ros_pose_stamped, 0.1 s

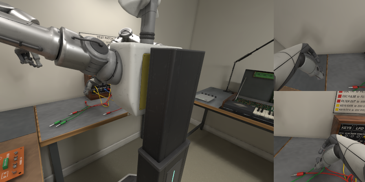R 527 129 128, 12 52 -84, 97 -23 0, 5, tips 17 35 123, 18 66 124, 7 47 80, -11 43 71. L 500 375 335, 12 -23 -97, -89 -47 0, 5, tips 17 -35 122, 18 -66 124, 7 -47 80, -11 -43 71. Base. Camera -348 405 451, 70 -63 -32, -65 -75 6
right_pose: {position: {x: 0.5265, y: 0.1290, z: 0.1284}, orientation: {x: -0.753, y: -0.596, z: -0.218, w: 0.173}}
right_gripper: {position: 0.0050}
right_thumb: {thumb_x: 0.0171, thumb_y: 0.0353, thumb_z: 0.1226}
right_index: {index_x: 0.0183, index_y: 0.0663, index_z: 0.1240}
right_middle: {middle_x: 0.0070, middle_y: 0.0466, middle_z: 0.0798}
right_ring: {ring_x: -0.0107, ring_y: 0.0434, ring_z: 0.0711}
left_pose: {position: {x: 0.4997, y: 0.3753, z: 0.3352}, orientation: {x: 0.848, y: -0.513, z: 0.113, w: 0.068}}
left_gripper: {position: 0.0049}
left_thumb: {thumb_x: 0.0172, thumb_y: -0.0353, thumb_z: 0.1223}
left_index: {index_x: 0.0184, index_y: -0.0663, index_z: 0.1239}
left_middle: {middle_x: 0.0070, middle_y: -0.0465, middle_z: 0.0799}
left_ring: {ring_x: -0.0105, ring_y: -0.0431, ring_z: 0.0715}
base: {forward: 0.0000, left: 0.0000, turn_left: 0.000}

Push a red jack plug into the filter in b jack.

right_pose: {position: {x: 0.5188, y: 0.1468, z: 0.1022}, orientation: {x: -0.674, y: -0.684, z: -0.195, w: 0.199}}
right_thumb: {thumb_x: 0.0171, thumb_y: 0.0356, thumb_z: 0.1222}
right_index: {index_x: 0.0179, index_y: 0.0658, index_z: 0.1238}
right_middle: {middle_x: 0.0066, middle_y: 0.0469, middle_z: 0.0794}
right_ring: {ring_x: -0.0107, ring_y: 0.0435, ring_z: 0.0712}
left_pose: {position: {x: 0.4996, y: 0.3751, z: 0.3353}, orientation: {x: 0.848, y: -0.513, z: 0.113, w: 0.068}}
left_gripper: {position: 0.0047}
left_thumb: {thumb_x: 0.0170, thumb_y: -0.0355, thumb_z: 0.1222}
left_index: {index_x: 0.0183, index_y: -0.0659, index_z: 0.1238}
left_middle: {middle_x: 0.0070, middle_y: -0.0467, middle_z: 0.0799}
left_ring: {ring_x: -0.0106, ring_y: -0.0432, ring_z: 0.0712}
base: {forward: 0.0001, left: 0.0000, turn_left: 0.000}
